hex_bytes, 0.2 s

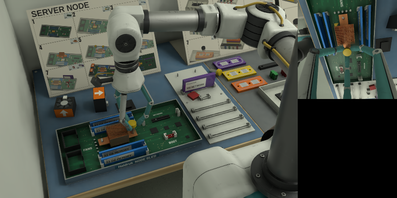R -65 669 647, 0 100 0, 31 0 95, 21, tips 0 -17 199, 14 8 199, -15 8 199. Camera 1575, -1 66 75, 100 2 0

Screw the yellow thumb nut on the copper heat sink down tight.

8068018038057FED32F78800800800800800800800800800
